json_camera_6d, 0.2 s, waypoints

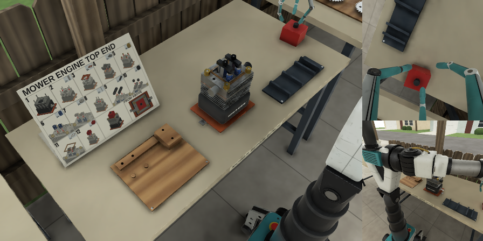R 472 -435 1454, 2 65 76, -65 -57 50, 71, tips 0 -37 200, 39 23 200, -38 22 200. Base. Camera 1024, 0 -62 -79
{"arm": {"position": [0.472, -0.435, 1.454], "rotation": [-0.762, 0.503, -0.407, -0.647, -0.573, 0.503], "gripper": 0.071, "thumb": [0.000, -0.037, 0.200], "index": [0.039, 0.023, 0.200], "middle": [-0.038, 0.022, 0.200]}, "base": [0.000, 0.000, 0.000]}

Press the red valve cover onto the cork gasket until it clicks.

{"arm": {"position": [0.512, -0.457, 1.502], "rotation": [-0.762, 0.508, -0.401, -0.647, -0.596, 0.475], "gripper": 0.051, "thumb": [0.000, -0.026, 0.200], "index": [0.028, 0.017, 0.200], "middle": [-0.027, 0.016, 0.200]}, "base": [0.000, 0.000, 0.000]}
